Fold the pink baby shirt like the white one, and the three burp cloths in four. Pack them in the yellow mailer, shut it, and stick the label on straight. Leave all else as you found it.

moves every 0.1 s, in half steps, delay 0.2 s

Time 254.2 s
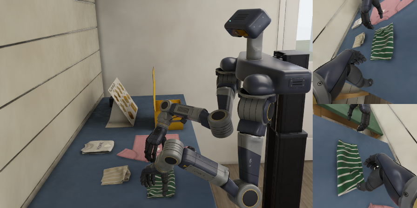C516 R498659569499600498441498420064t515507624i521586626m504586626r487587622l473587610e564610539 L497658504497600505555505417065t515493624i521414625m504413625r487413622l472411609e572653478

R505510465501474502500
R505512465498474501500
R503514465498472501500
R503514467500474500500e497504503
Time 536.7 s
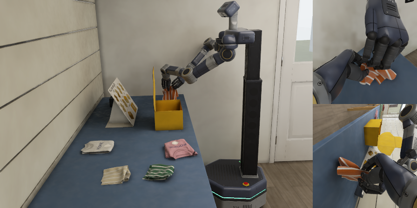C516 R536649868423564502498500400002t516542623i521558625m504560624r487555621l473557609e622568933 L523652869500599510496510401001t516460623i521444625m504443625r487447622l472446609e558605771

R501486497 L501478497504500501500i499507497r500502500
R501486497 L501478497504500501500t500492497m500503499
hold
L501494497i500508498
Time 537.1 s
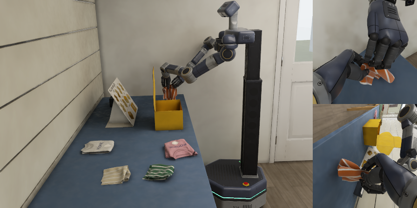C516 R536646868423564502498500400002t516542623i521558625m504560624r487555621l473557609e622565933 L523647869500599513496513401001t516460623i521444625m504443625r487448622l472447609e557604769

hold
R502498499
Lt500491497l500501500
hold
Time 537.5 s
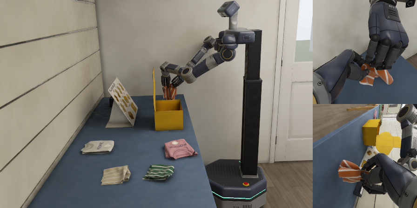C516 R536646868423564502498500400002t516542623i521558625m504560624r487555621l473557609e622565933 L523646869501599514496514401001t516460623i521444626m504444625r487449622l472447609e557604769

hold
Lm500503499
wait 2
Lr500501500
Li499508497
Lt500492497i499506497m500502499r500499500l500499500
Lt500498500i500502499m500499500r500495500l500495500
Lt499504501i500497500m500497501r500492500l500492500
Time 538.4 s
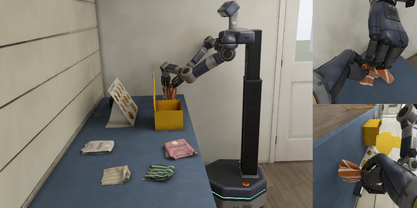C516 R536645868423564502498500400002t516542623i521558625m504560624r487555621l473557609e622565933 L523646869501599514496514401001t516460623i521444626m504444625r487449622l472447609e557604769

Lt499506501i500497500m500497500r500493499
Lt499506501i500497500m500497500l500495500
Lt500503500m500499500
Lt500504500i500496500m500496500r500496500l500496500
